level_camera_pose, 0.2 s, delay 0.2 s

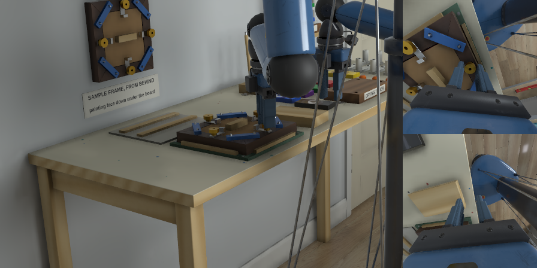R 316 415 1723, 0 100 0, 77 0 -64, 32. L 133 436 1575, 0 100 0, 25 0 -97, 30. Base. Camera 500, -2 28 96, 100 6 0
R579604681500600500577500436032 L533609644500600500525500403030 B500500500

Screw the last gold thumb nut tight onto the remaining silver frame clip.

L533609644500600500453500412014
